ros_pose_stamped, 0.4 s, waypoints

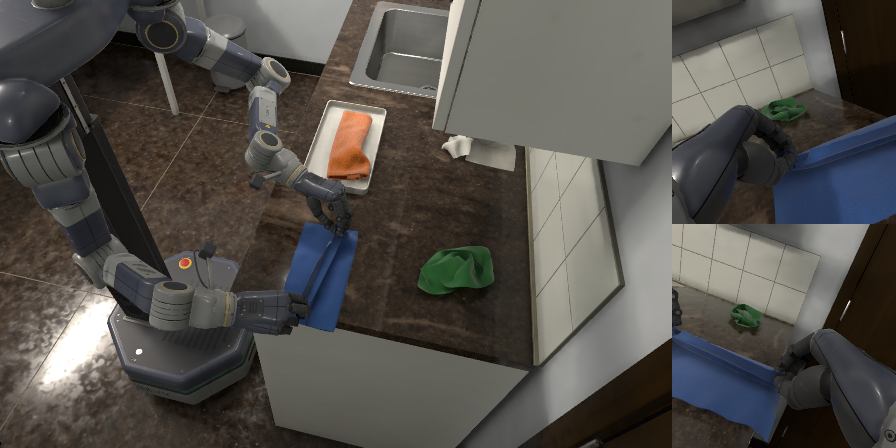R 517 -248 949, 45 40 -80, 87 1 49, 0, tips 17 46 122, 23 56 125, 6 53 123, -10 43 56, -22 41 51. L 546 -41 950, 46 -39 -80, -87 -1 -50, 0, tips 17 -44 122, 23 -54 125, 7 -55 125, -10 -43 56, -22 -42 51. Base. Camera 658 -655 1761, -11 61 -79, 97 23 3
right_pose: {position: {x: 0.5166, y: -0.2482, z: 0.9492}, orientation: {x: 0.630, y: 0.709, z: 0.315, w: 0.037}}
right_gripper: {position: 0.0000}
right_thumb: {thumb_x: 0.0168, thumb_y: 0.0457, thumb_z: 0.1215}
right_index: {index_x: 0.0233, index_y: 0.0564, index_z: 0.1248}
right_middle: {middle_x: 0.0064, middle_y: 0.0530, middle_z: 0.1233}
right_ring: {ring_x: -0.0100, ring_y: 0.0431, ring_z: 0.0559}
right_little: {little_x: -0.0217, little_y: 0.0415, little_z: 0.0511}
left_pose: {position: {x: 0.5462, y: -0.0412, z: 0.9497}, orientation: {x: -0.637, y: 0.703, z: -0.314, w: 0.043}}
left_gripper: {position: 0.0000}
left_thumb: {thumb_x: 0.0170, thumb_y: -0.0441, thumb_z: 0.1218}
left_index: {index_x: 0.0229, index_y: -0.0541, index_z: 0.1246}
left_middle: {middle_x: 0.0066, middle_y: -0.0549, middle_z: 0.1245}
left_ring: {ring_x: -0.0100, ring_y: -0.0432, ring_z: 0.0558}
left_little: {little_x: -0.0219, little_y: -0.0418, little_z: 0.0509}
base: {forward: 0.0000, left: 0.0000, turn_left: 0.000}

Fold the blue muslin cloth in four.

right_pose: {position: {x: 0.5047, y: -0.2490, z: 0.9329}, orientation: {x: 0.631, y: 0.708, z: 0.315, w: 0.036}}
right_gripper: {position: 0.0001}
right_thumb: {thumb_x: 0.0165, thumb_y: 0.0537, thumb_z: 0.1183}
right_index: {index_x: 0.0225, index_y: 0.0498, index_z: 0.1226}
right_middle: {middle_x: 0.0061, middle_y: 0.0488, middle_z: 0.1213}
right_ring: {ring_x: -0.0102, ring_y: 0.0433, ring_z: 0.0557}
right_little: {little_x: -0.0213, little_y: 0.0415, little_z: 0.0511}
left_pose: {position: {x: 0.5351, y: -0.0404, z: 0.9345}, orientation: {x: -0.638, y: 0.702, z: -0.312, w: 0.040}}
left_thumb: {thumb_x: 0.0170, thumb_y: -0.0518, thumb_z: 0.1185}
left_index: {index_x: 0.0217, index_y: -0.0485, index_z: 0.1225}
left_middle: {middle_x: 0.0056, middle_y: -0.0503, middle_z: 0.1219}
left_ring: {ring_x: -0.0101, ring_y: -0.0435, ring_z: 0.0556}
left_little: {little_x: -0.0215, little_y: -0.0418, little_z: 0.0509}
base: {forward: -0.0009, left: -0.0006, turn_left: -0.001}
